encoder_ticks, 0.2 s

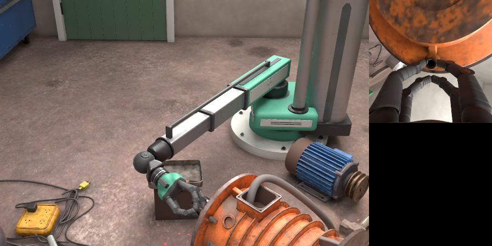R joints -56 215 215 79 -81 -134, 382 921 295, -71 67 -20, -59 -43 68, 16, tips 19 -14 146, 18 18 145, -18 6 143, -18 -4 143. Torso joints 13. Camera 349 1907 1184, 6 -86 -51, -100 -6 -1
1410,215,215,2942,1128,520,16,19,-14,146,18,18,145,-18,6,143,-18,-4,143,13

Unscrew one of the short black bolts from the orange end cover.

1409,212,212,2952,1127,254,2,18,9,134,18,-14,128,-18,-19,128,-18,20,127,13
